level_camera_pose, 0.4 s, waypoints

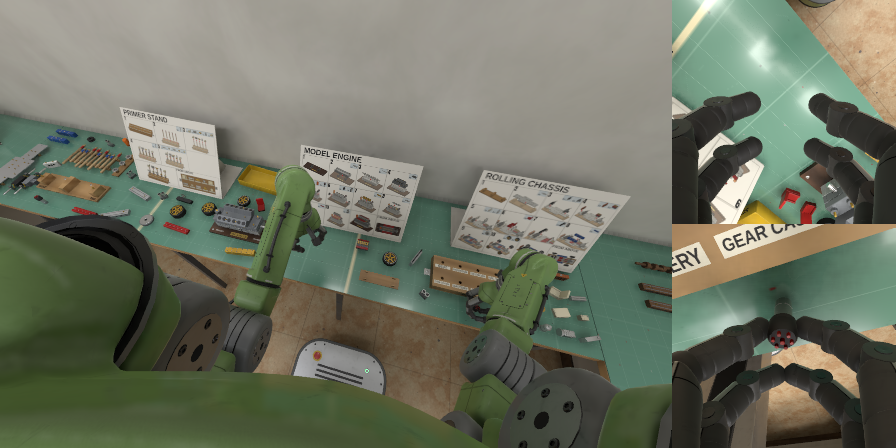R 443 804 162, -14 97 -22, 86 0 -51, 15, tips 18 -16 146, 18 15 146, -18 7 143, -18 -7 143. L -89 653 338, 0 100 -1, -87 0 -50, 32, tips 19 24 146, 18 -24 146, -18 -24 147, -18 24 146. Base. Camera 846, 0 85 52, 100 0 0
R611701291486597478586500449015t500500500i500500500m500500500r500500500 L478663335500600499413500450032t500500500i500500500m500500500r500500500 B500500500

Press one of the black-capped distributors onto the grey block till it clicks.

R607691295488597480586500450000t500522489i500469483m500478487r500522487
